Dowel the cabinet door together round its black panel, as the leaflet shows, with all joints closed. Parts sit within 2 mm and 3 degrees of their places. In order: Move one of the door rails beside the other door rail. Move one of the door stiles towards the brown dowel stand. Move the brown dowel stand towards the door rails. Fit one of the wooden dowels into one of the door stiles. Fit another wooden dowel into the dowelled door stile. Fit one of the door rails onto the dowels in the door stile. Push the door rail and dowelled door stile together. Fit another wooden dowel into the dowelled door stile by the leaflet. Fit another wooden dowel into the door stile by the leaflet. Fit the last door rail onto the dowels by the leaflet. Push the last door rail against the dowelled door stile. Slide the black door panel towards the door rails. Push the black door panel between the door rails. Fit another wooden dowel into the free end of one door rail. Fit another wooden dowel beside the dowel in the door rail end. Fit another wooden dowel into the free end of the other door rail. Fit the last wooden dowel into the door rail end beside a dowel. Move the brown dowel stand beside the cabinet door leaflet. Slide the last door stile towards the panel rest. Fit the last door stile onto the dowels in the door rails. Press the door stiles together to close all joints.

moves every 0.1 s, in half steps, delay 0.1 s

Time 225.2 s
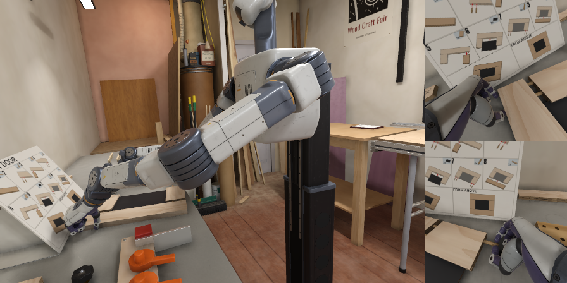C510 R373595477511582443402501482006t517530607i519559608m507544566r491541558l478541553e472550516 L390592409493594533598500520019t516477625i515430625m506457574r490460566l478461560e486526354

Rm499499507 Lt499500500
Rm499500505l501498503
Ri500500499r500500502l501498503
R501490504m500500502 L501500497t499500499
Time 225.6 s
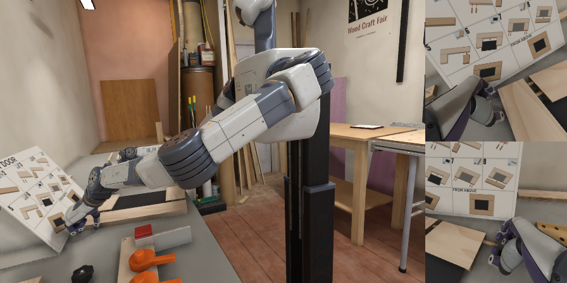C510 R373595477511582443402501482006t518532607i518562608m506543573r491540562l479539556e472550516 L390592409493594533598500520019t516477625i515430625m506457574r490460566l478461560e486526354

R499470510r500500502l500500502 L501500497500502500500
R497452517499502503500r499500502 L501500497t498500499
R495440518 Lt499500500
R493444519507498503500t500499499r500500502l500501501
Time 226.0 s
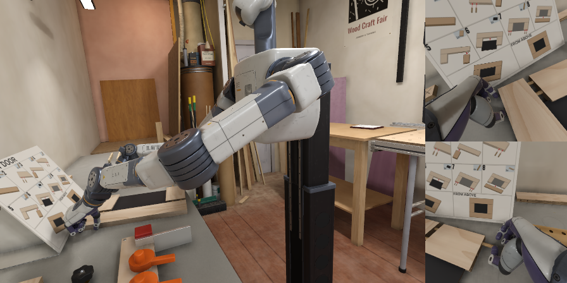C510 R372588479509582443401500483006t518532607i518562608m506543574r490540564l479538559e473549520 L391592409494594533598500519019t515477624i515430625m506457574r490460566l478461560e486526354

R487454523520494508500
R480466528531492513500 L499500498
R477470530534490515500
R476476533536490517500
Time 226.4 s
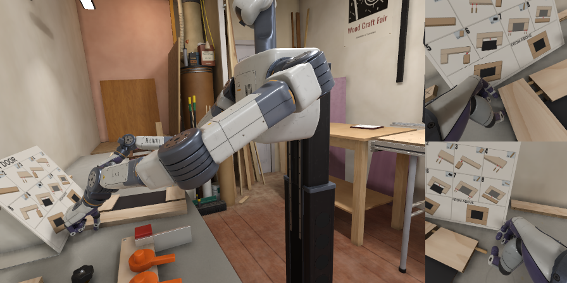C510 R369579485506590457402496479007t518531606i518562608m506543574r490540566l479539559e470545523 L391592409493594533598500519019t515477624i515430625m506457574r490460566l478461560e486526354

R476478533536490517500
R478484532534490515500
R477488530534490515500
R477494530534490515500
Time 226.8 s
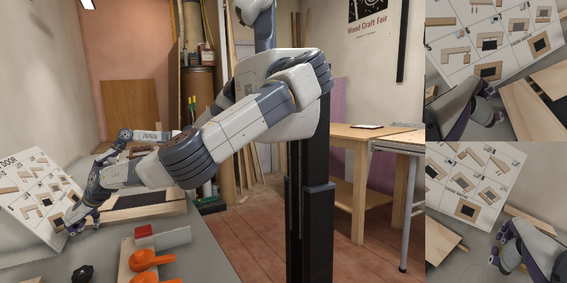C510 R364575493497599484405491469007t518531606i518562608m506543574r490540566l479539559e467540525 L391592409493594533598500519019t515477624i515430625m506457574r490460566l478461560e486526354

R478496532536492517500
R478500532536492517500
R478500532536490517500
R478502532534490515500
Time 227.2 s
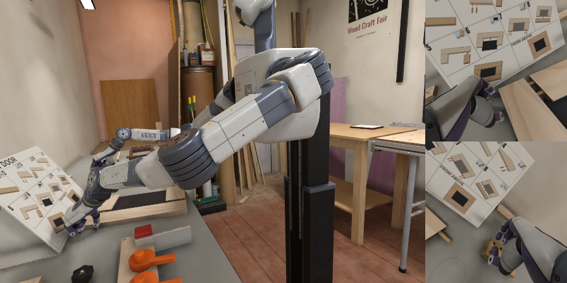C510 R359575500487599505408490462007t518531606i518562608m506543574r490540566l479539559e466538526 L391592409493594533598500519019t515477624i515430625m506457574r490460566l478461560e486526354

R478502532533490516500
R478502532533490516500
R478502532536490517500
R478504532536490517500
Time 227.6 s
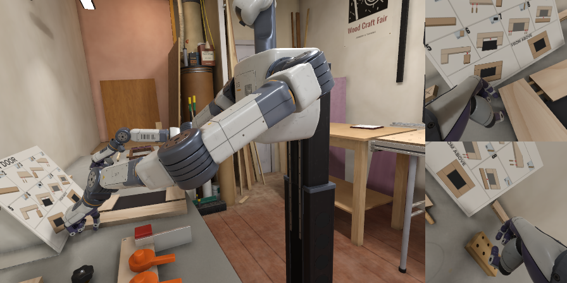C510 R353575508473592530413490451007t518531606i518562608m506543574r490540566l479539559e465537527 L390592409493594533598500519019t515477624i515430625m506457574r490460566l478461560e486526354

R478506532536492517500
R478508532534492515500
R478510532534490515500
R479510533536490517500
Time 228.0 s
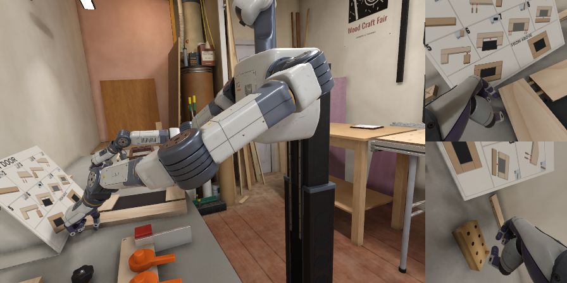C510 R348576516461578549417494444007t518531606i518562608m506543574r490540566l479539559e465537527 L390592409493594533598500519019t515477624i515430625m506457574r490460566l478461560e486526354

R479512533536490517500
R480514531532490515500
R482512524526492514500
R488508518518496509500
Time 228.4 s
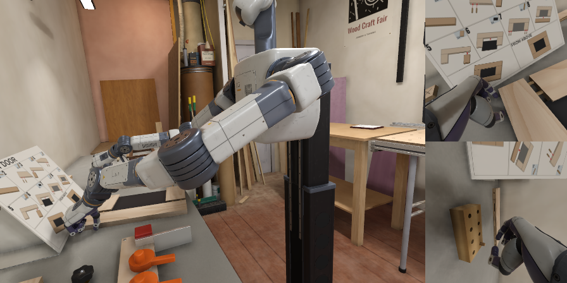C510 R344578522450561562422499438007t518531606i518562608m506543574r490540566l479539559e465537526 L390592409493594533598500519019t515477624i515430625m506457574r490460566l478461560e486526354

hold
hold
hold
hold
hold
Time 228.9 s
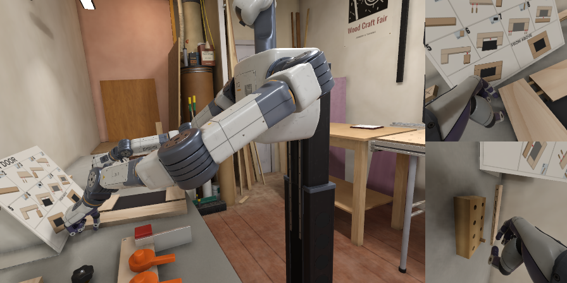C510 R343578524449558564422500437007t518531606i518562608m506543574r490540566l479539559e465538526 L390592409493594533598500519019t515477624i515430625m506457574r490460566l478461560e486526354

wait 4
R498514501501500502500
R498526501
R500532500
R502528499
